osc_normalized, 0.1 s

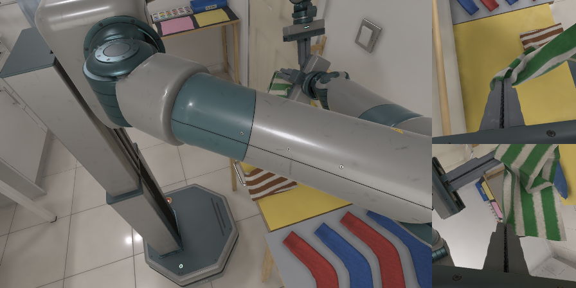R 493 -10 1174, 5 91 -40, -58 -30 -75, 2. L 618 51 1102, -3 -44 -90, -100 9 -1, 2. Base. Camera 132 -585 1641, 12 63 -77, 95 -30 -9

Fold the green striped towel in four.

[-0.005, -0.002, 0.015, -0.035, 0.052, -0.025, 0.99, -0.023, 0.002, -0.018, 0.000, 0.000, 0.000, 0.94, 0.000, 0.000, 0.000]
